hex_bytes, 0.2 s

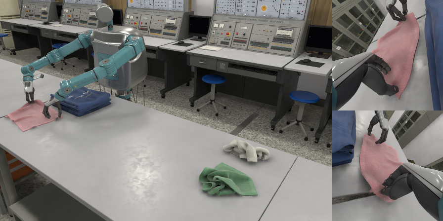R -924 759 1783, 0 100 0, 16 0 -99, 0, tips 14 34 124, 21 48 125, 3 47 124. L -715 781 1604, -2 100 -1, 99 2 11, 47, tips 14 -11 124, 21 -74 125, 4 -73 125. Base. Camera 1598, 0 42 91, 100 0 0

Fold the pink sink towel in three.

800800800800800800FFF8008008008008008008008008008008008008008008009CA8067E87FF800824800800827800800800800
